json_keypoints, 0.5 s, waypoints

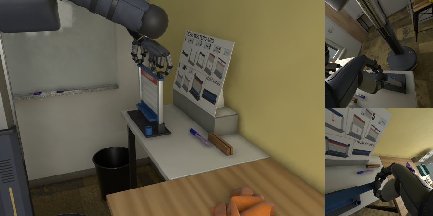R 478 -92 265, 0 0 -100, 71 -70 0, 21, tips 15 29 124, 24 66 125, 6 64 125, -10 43 56, -22 42 51. L 489 165 265, 0 0 -100, 87 50 0, 21, tips 15 -29 124, 24 -65 125, 6 -65 124, -10 -43 56, -22 -42 51. Camera 19 -1165 571, 37 85 -36, 92 -40 0
{"right": {"points": [477.4, -92.2, 385.0, 463.2, -77.8, 265.0, 492.1, -106.4, 265.1], "thumb": [14.6, 29.2, 123.8], "index": [23.7, 65.6, 125.1], "middle": [6.3, 64.2, 124.6], "ring": [-10.0, 42.8, 56.0], "little": [-21.7, 41.6, 51.2]}, "left": {"points": [489.0, 164.5, 385.3, 506.2, 174.9, 265.2, 470.9, 154.5, 265.3], "thumb": [15.1, -29.2, 123.8], "index": [24.2, -65.0, 125.3], "middle": [6.5, -64.9, 124.4], "ring": [-10.4, -42.8, 56.0], "little": [-22.0, -41.9, 50.8]}}

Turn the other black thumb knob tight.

{"right": {"points": [477.6, -92.0, 385.2, 457.5, -81.6, 265.2, 498.0, -102.2, 265.2], "thumb": [14.1, 26.4, 124.1], "index": [24.1, 68.3, 125.2], "middle": [6.4, 67.7, 124.8], "ring": [-10.1, 43.1, 55.8], "little": [-21.1, 40.8, 51.9]}, "left": {"points": [489.0, 165.0, 385.1, 503.9, 182.1, 265.0, 473.2, 148.3, 265.1], "thumb": [15.0, -26.4, 123.9], "index": [23.8, -68.6, 125.2], "middle": [6.5, -68.2, 124.4], "ring": [-10.6, -43.1, 55.9], "little": [-21.6, -41.9, 50.7]}}
